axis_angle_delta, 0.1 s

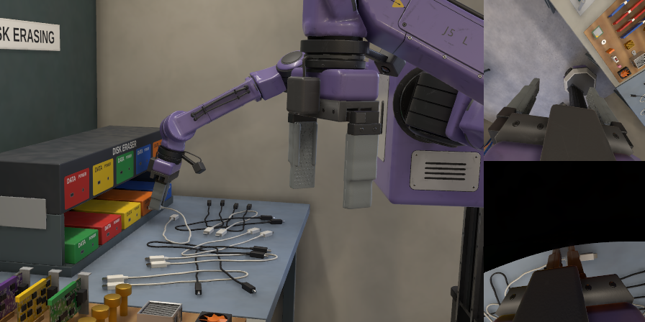R 616 -444 911, 26 -3 -96, -13 -99 0, 16. L 259 521 1161, 0 0 -100, 48 -88 0, 94. Base. Camera 319 1195 1292, 5 -99 -16, -100 -5 2

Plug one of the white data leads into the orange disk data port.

right position: 0.8 -0.3 0.2; rotation: -0.32 -0.85 -0.42 0.8; gripper: 0.0
left position: 0.2 -0.1 0.0; rotation: 0.45 0.89 -0.09 0.1
base: 0.0 0.0 0.0
